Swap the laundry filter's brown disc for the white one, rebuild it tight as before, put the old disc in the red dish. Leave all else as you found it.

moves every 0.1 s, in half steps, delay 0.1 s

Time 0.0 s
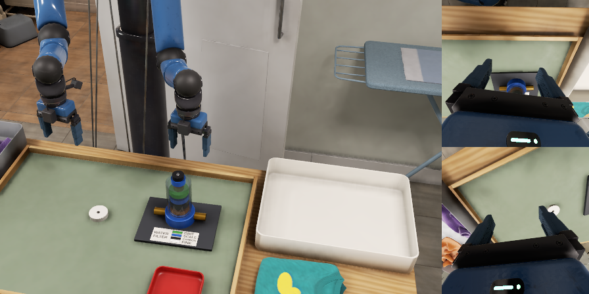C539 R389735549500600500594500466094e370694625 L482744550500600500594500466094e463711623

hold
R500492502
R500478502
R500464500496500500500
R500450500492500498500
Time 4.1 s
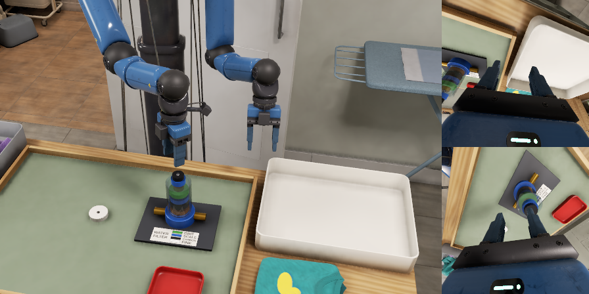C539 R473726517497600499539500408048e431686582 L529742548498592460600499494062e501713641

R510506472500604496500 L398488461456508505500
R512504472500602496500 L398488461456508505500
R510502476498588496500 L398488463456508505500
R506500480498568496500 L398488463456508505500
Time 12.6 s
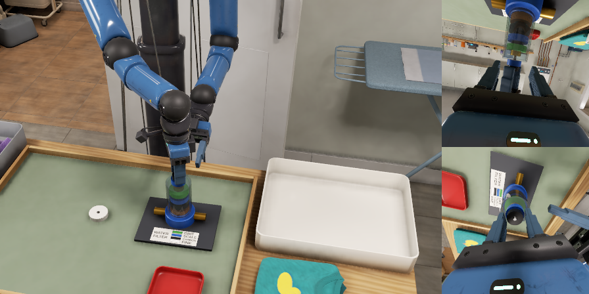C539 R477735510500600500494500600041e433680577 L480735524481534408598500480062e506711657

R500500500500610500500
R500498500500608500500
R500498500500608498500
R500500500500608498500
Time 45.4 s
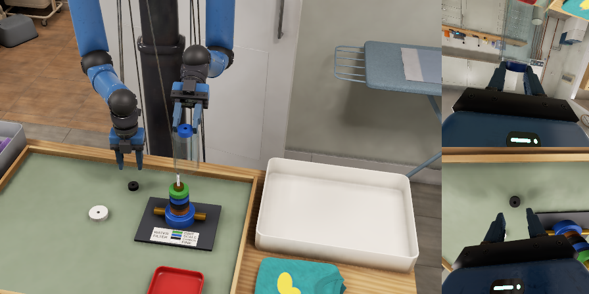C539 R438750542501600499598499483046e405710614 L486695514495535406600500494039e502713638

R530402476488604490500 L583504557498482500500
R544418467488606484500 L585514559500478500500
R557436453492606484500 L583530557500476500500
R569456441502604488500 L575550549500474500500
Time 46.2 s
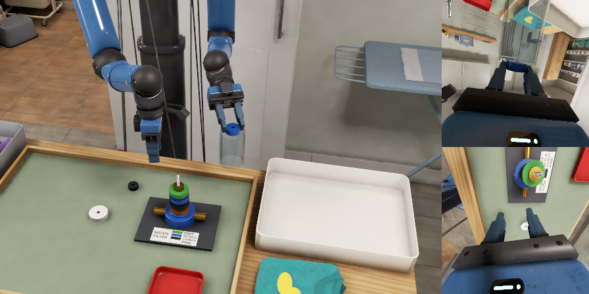C539 R464728520500600498490498401046e424693587 L515715533526534410596500527039e504709665

R569504445504568500500 L506598504500480500500
R551506459500554498500 L504598504500482500500
R532506472498536498500 L502592504500482500500
R516504486498518498500 L500574504500486500500
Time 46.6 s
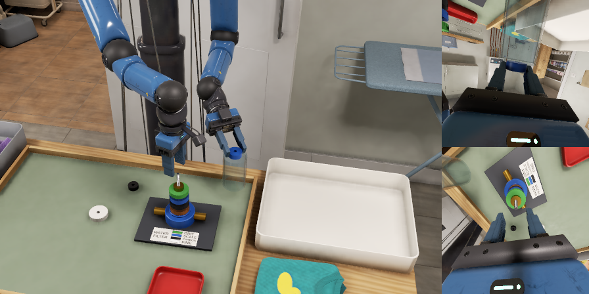C539 R476729511500600500451500413046e433680577 L516737533539534414591500541039e507710662

R506502494498506500500 L502554502500490500500
L502536502500494502500
L500520502500496502500
hold
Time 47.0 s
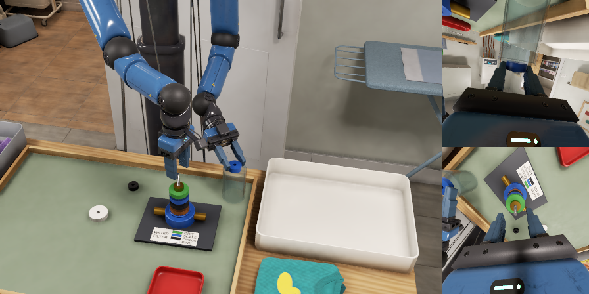C539 R477730510500600500448500414046e433679577 L516746534543534416589500546039e507710660

L500500500
hold
hold
R500516500
R500534500
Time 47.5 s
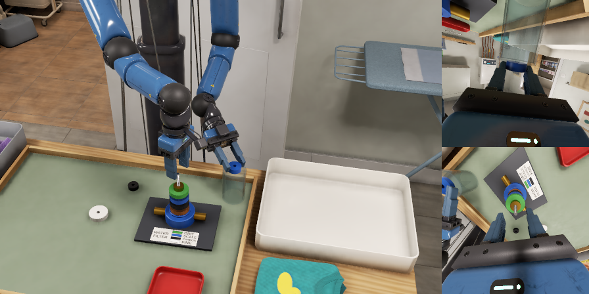C539 R477730510500600500448499414046e433680577 L516746534543534416589500546039e507710659

R500552502
R500560502500500498500
R500550502
R500532500
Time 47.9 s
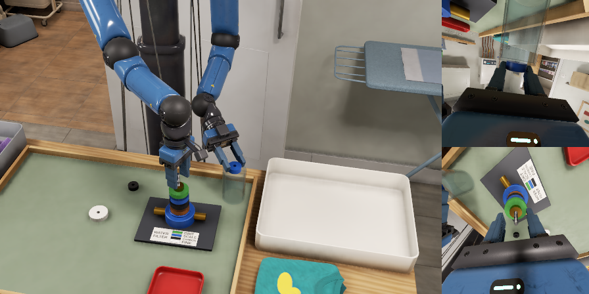C539 R477742510500600500448500414046e433680577 L516746534543534416589500546039e507710659

R500516500500500500500
hold
hold
hold
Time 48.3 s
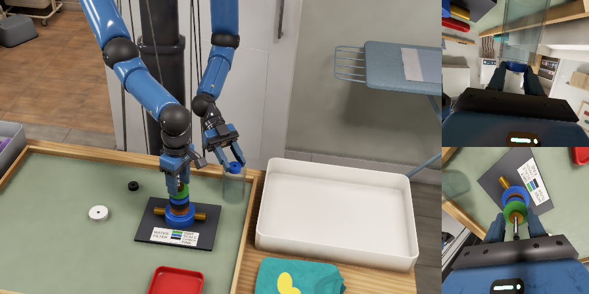C539 R477745510500600500448500414046e433680577 L516746534543534416589500546039e507710659

R500500500
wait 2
R500498500500500500460 L500500500500500500533
R500498500500500500460
R500500500500500500460
hold
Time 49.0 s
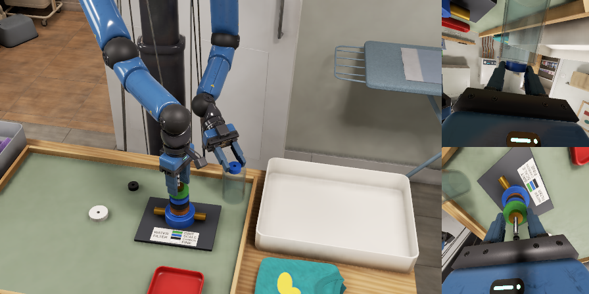C539 R477745510500600500448500414046e433680577 L516746534543534417589500546056e507710659

hold
R500498500500500500470
hold
hold
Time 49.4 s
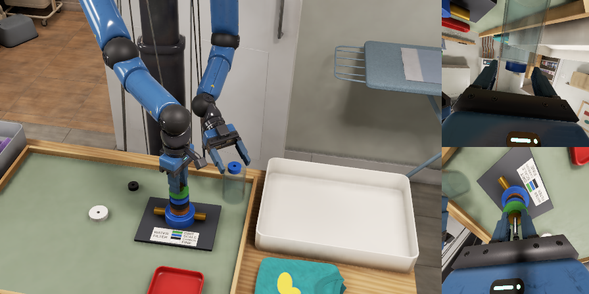C539 R476745510500600500448500414025e433680577 L516747533543534416589500546072e507710659

R500498502500492500500 L500500504
R500498502500454500500 L492500516
R500498502500412500500 L484498532
R500498502500394500500 L475498550
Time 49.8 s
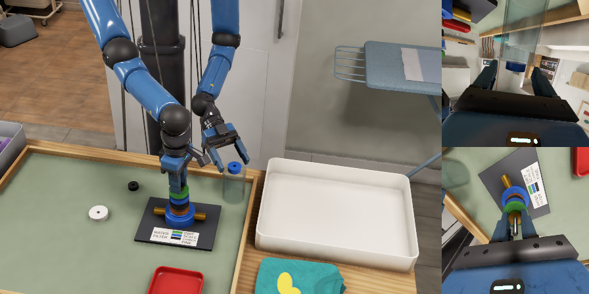C539 R476745510500600500480500402025e433680577 L514746537543534417589500546072e509710662

R502498502500390500500 L467500558500502500500
R502498502500390500500 L459496544500508500500
R502498502500390500500 L452494523500516500500
R500498502500390500500 L442496499500526500500
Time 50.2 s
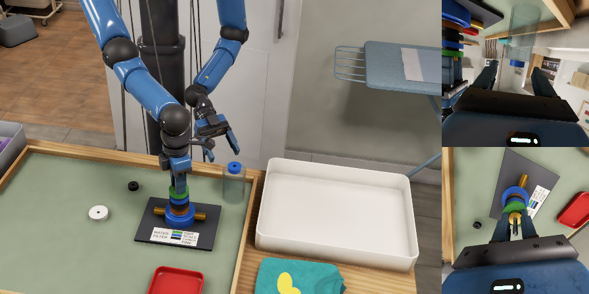C539 R476745510500600500560500420025e433680577 L505746546538534414592500540072e516707667

R500498502500392500500 L436502481500532500500
R500498502500392500500 L436510467500534500500
R500498502500390500500 L440522459500536500500
R500498502500390500500 L447532455500538500500
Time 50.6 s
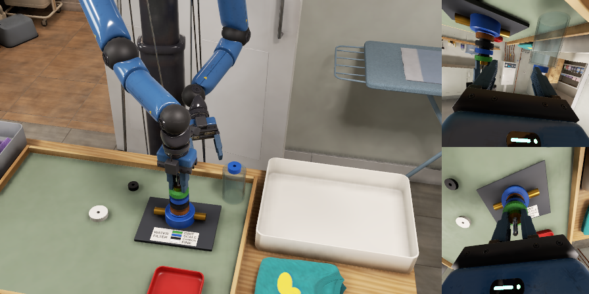C539 R476745510500600500600500490025e433680577 L492748540515534407599500516072e515708665

R500498502500394500500 L453534453500536500500
R500498502500410500500 L462526460500530500500
R500498502500426500500 L472518468500524500500
R500498502500434500500 L476516472500522500500
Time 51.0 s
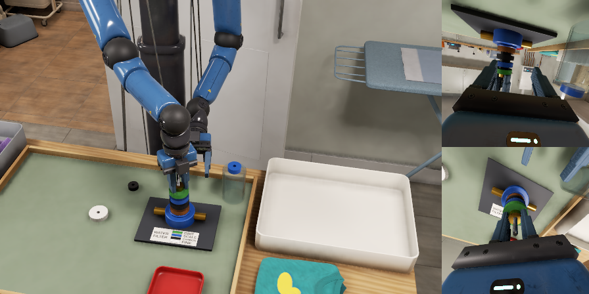C539 R477745510501600500582500557025e433680577 L483755531493534406600500493072e509710659

R500498502500434500500 L482510474500518500500
R500498502500430500500 L488504480500512500500
R500498502500428500500 L490502482500510500500
R500498502500418500500 L494500488500508500500
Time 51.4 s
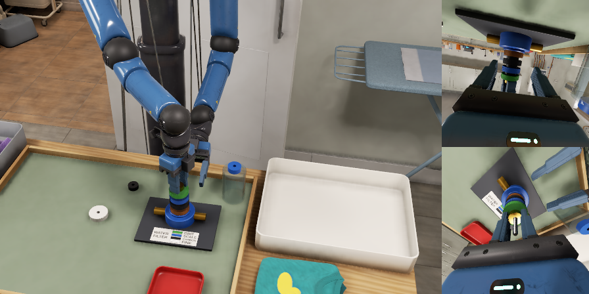C539 R477745510501600500542500591025e433680577 L480756525483534408598500482072e506712654

R500498502500404500500 L498498494
R500498502500394500500 L498500500
R500498502500392500500
R500498502500392500500
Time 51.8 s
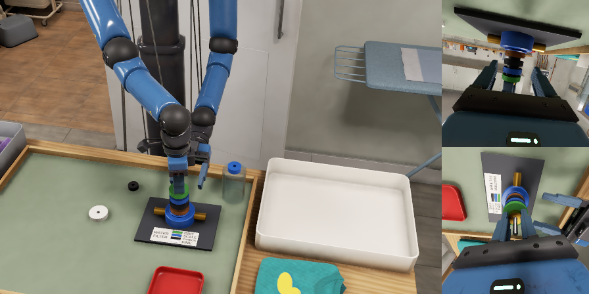C539 R477745510500600500467500594025e433680577 L480756524482534408598500480072e505712653

R500498502500390500500
R500498500500390500500
R500498500500390500500
R500498500500390500500
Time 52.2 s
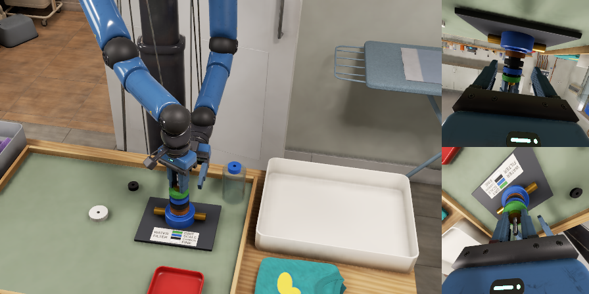C539 R477745510500600500407500538025e433679576 L480756524482534408598500480072e506712653

R500498500500392500500
R500498500500420500500
R500498500500464500500
hold
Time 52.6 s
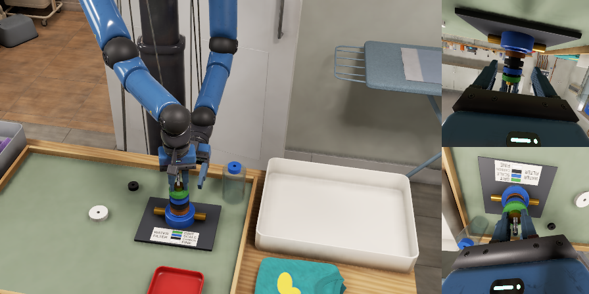C539 R476745510500600500402500482025e433679577 L480756524482534408598500480072e506712653

hold
R500498500500500500512
hold
hold
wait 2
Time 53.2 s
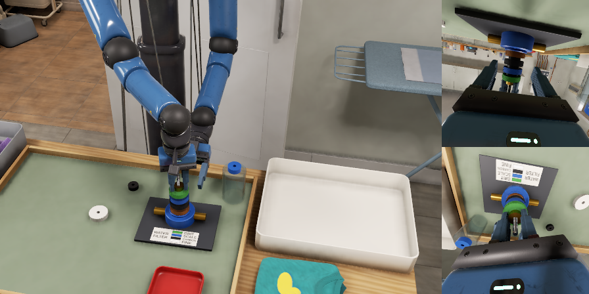C539 R477744510500600500402500481037e433679576 L480756524482534408598500480072e506712653

hold
R500500502500512500500
R500500502500552500500
R500500500500590500500
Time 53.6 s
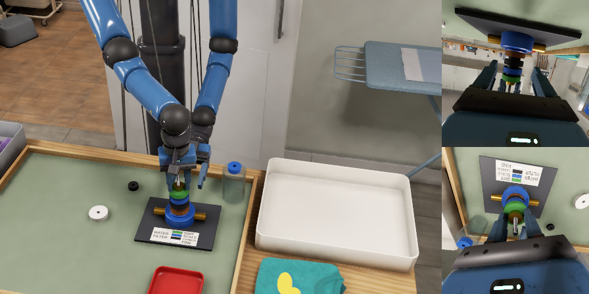C539 R477745510500600500400500491037e433680577 L480756524482534408598500480072e506712653

R500500500500606500500
R500500500500608500500
R500500500500608500500
R500498500500610500500
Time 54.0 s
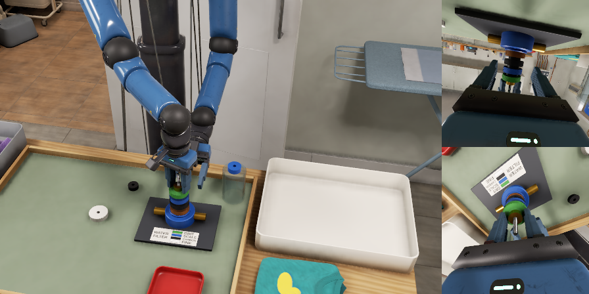C539 R477745510500600500424500565037e433679577 L480756524482534408598500480072e506712653

R500498502500610500500
R500500502500608500500
R500500500500608500500
R500500500500610500500
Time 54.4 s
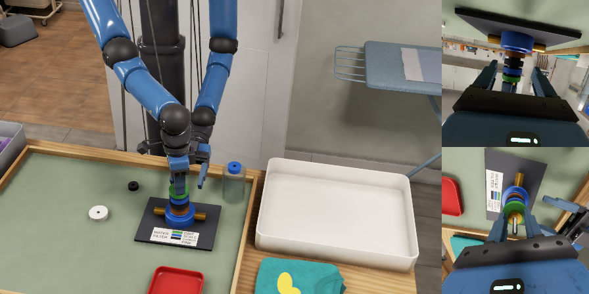C539 R477745510500600500497500600037e433680577 L480756524482534408598500480072e506712653

R500500500500610500500
R500500500500608500500
R500498500500608500500
R500498500500610500500
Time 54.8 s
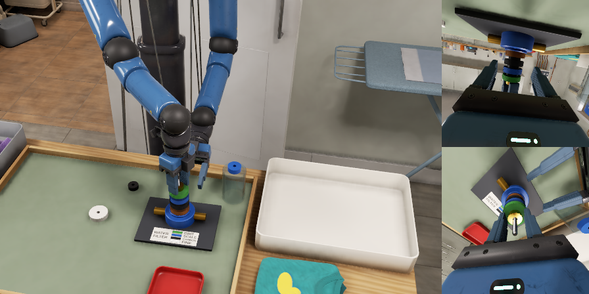C539 R477745510500600500572500569037e433680577 L480756524482534408598500480072e506712653

R500498502500610500500
R500500502500608500500
R500500500500608500500
R500500500500610500500
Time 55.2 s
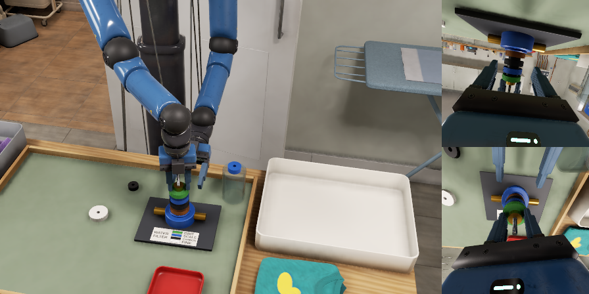C539 R477745510500600500600500493037e433680577 L480756524482534408598500480072e506712653

R498500500500610500500
R498500500500608500500
R500498500500608500500
R500498500500610500500
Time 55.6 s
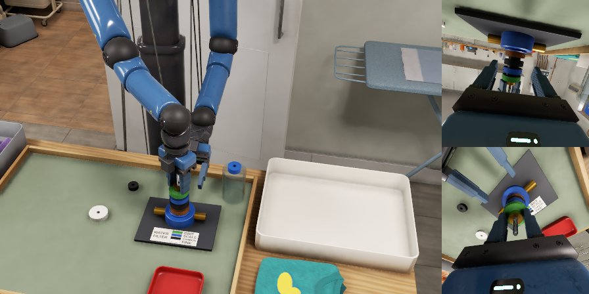C539 R476745510500600500562500421037e433679576 L480756524482534408598500480072e506712653

R500500500498610500500
R500500500498598500500
R500500502500558500500
R500498502500518500500
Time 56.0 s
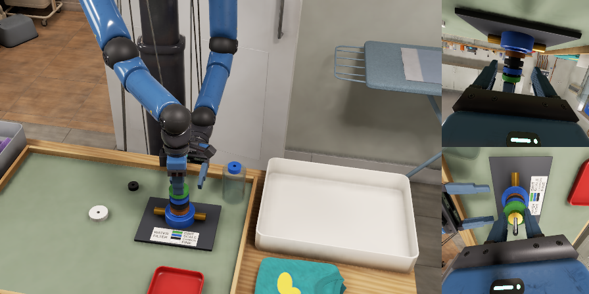C539 R477745510500600500491500400037e433680577 L480756524482534408598500480072e506712653

R500498500
R500500500
R500500500500500500463
hold
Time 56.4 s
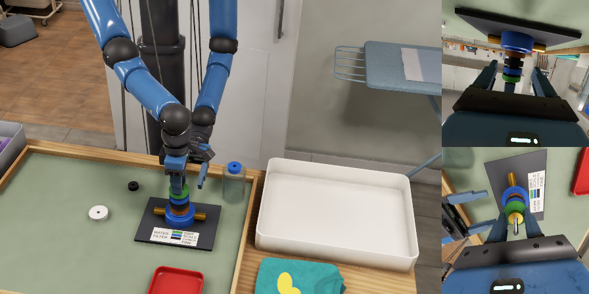C539 R477745510500600500487500401037e433680577 L480756524482534408598500480072e506712653

hold
hold
hold
hold
R500500502500490500500
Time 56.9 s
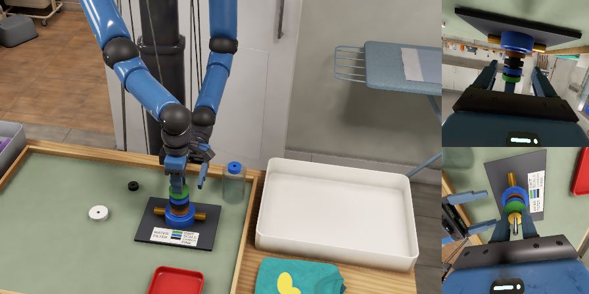C539 R477745510500600500487500401027e433680577 L480756524482534408598500480072e506712653

R500500502500448500500
R500500502500408500500
R500500502502394500500
R500500502502392500500
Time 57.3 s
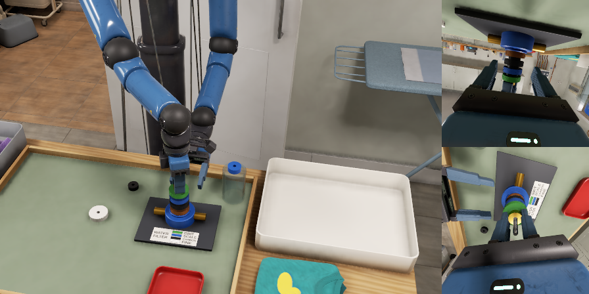C539 R477745510500600500544500410027e433680577 L480756524482534408598500480072e506712653

R500500502500392500500
R500500502500392500500
R500500502502390500500
R500500500502390500500
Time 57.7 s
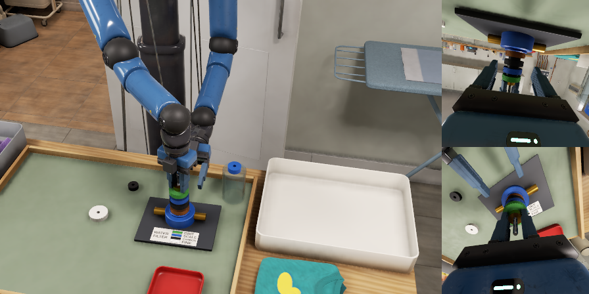C539 R477744510500600500596500472027e433680577 L480756524482534408598500480072e506712653

R500500500500390500500
R500500500500390500500
R500500502500392502500
R500500502500392500500
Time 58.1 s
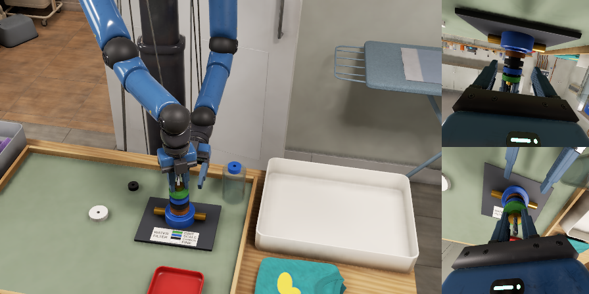C539 R476744510500600500585500553027e433680577 L480756524482534408598500480072e506712653

R500500502500390500500
R500500502500390500500
R500500500500392500500
R500500502500392500500
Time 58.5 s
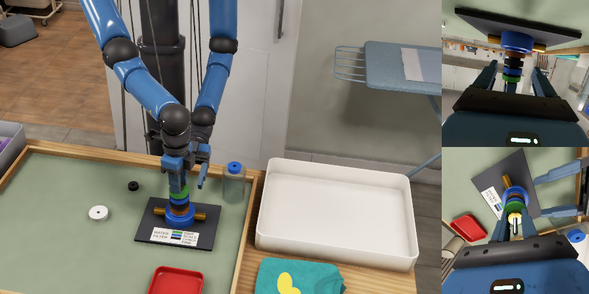C539 R476744510500600500518500598027e433680577 L480756524482534408598500480072e506712653

R500500502500390500500
R500500502500390500500
R500500502500392500500
R500500502500390500500
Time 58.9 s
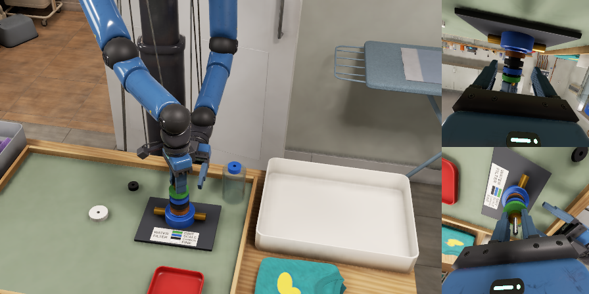C539 R476744510500600500439500579027e433680577 L480756524482534408598500480072e506712653

R500500502500390500500
R500500502500392500500
R500500502500392500500
R500500502500400500500
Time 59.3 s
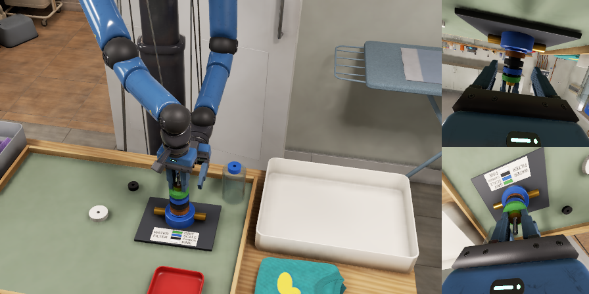C539 R477744510500600500400500508027e433680577 L480756524482534408598500480072e506712653

R500500502500440500500
hold
hold
R500500502500500500510
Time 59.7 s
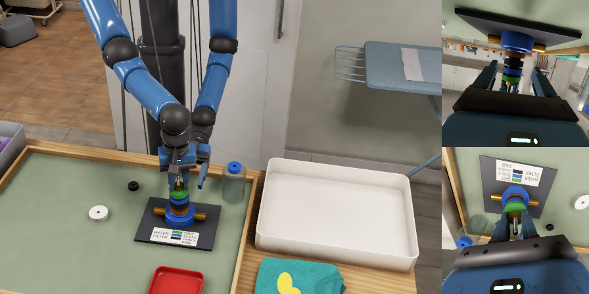C539 R477744510500600500402500481027e433680577 L480756524482534408598500480072e506712653

hold
hold
hold
hold
R500498498500530500500
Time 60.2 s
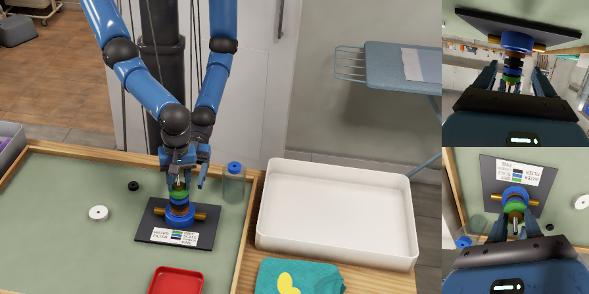C539 R477744510500600500402500481037e433680577 L480756524482534408598500480072e506712653

R500500498500576500500
R500500500500602500500
R500498500500608500500
R500498500500608500500
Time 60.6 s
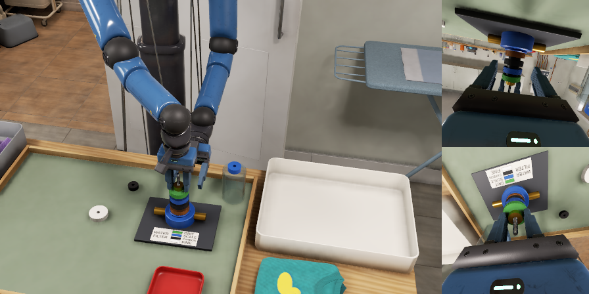C539 R477744510500600500408500539037e433679577 L480756524482534408598500480072e506712653

R500500500500608500500
R500500502500608500500
R500498500500610500500
R500500500500610500500
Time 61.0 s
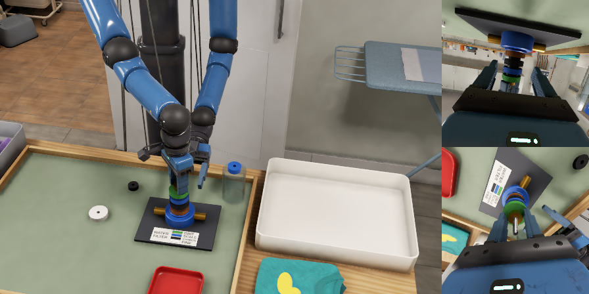C539 R477744510500600500466500594037e433680577 L480756524482534408598500480072e506712653

R500500500500608500500
R500500502500608500500
R500498500500610500500
R500500500500610500500
